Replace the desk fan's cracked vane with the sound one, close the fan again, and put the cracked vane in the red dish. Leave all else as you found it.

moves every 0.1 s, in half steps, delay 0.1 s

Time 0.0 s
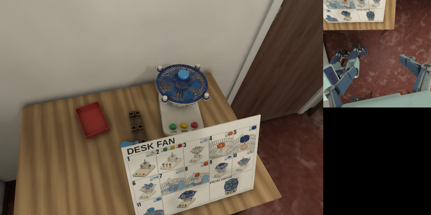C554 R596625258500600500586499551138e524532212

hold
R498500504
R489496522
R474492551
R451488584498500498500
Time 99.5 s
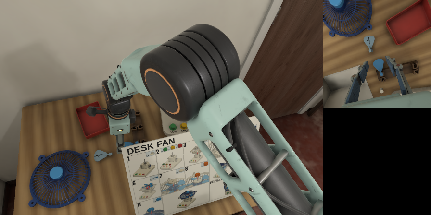C554 R474685349490600498479500598062e513549303

R518504507
hold
R500500500
hold
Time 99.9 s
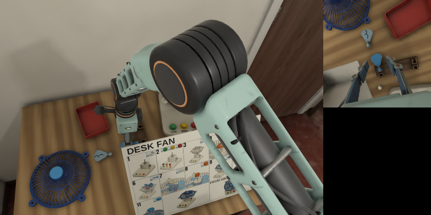C554 R476686350491600497478501597062e514550304

hold
hold
R498524498502502500494
R496548496
R496550496
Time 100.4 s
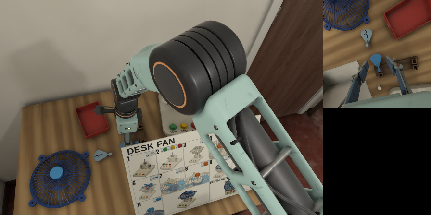C554 R476689350491600498478500598059e513553305

R498536500
R502520500
hold
hold
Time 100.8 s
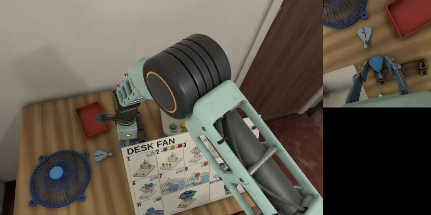C554 R476696350491600498479500598056e512557307

R500498500500500500460
R500500500500500500460
R500500500500500500460
R500500500500500500460
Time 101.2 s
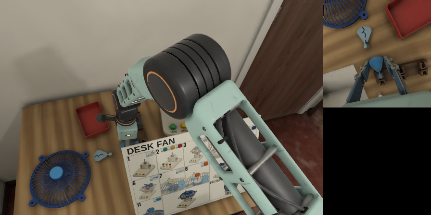C554 R476696350491600498479500598043e512557307

R500500500500500500490
R500500500500500500490
R500500500500500500490
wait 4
R500482500
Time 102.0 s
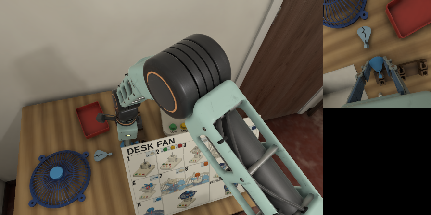C554 R476696350491600498478500598042e512557307

R502462502500502500500
R510444510500508500500
R517436521500518500500
R531424539500532500500
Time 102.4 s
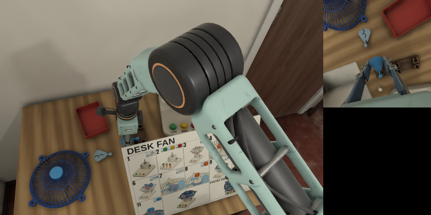C554 R478685352491600499485499599042e515549304

R544416555500546500500e521458483
R552416564498552500500
R554418568500554498500
R556422568500556498500
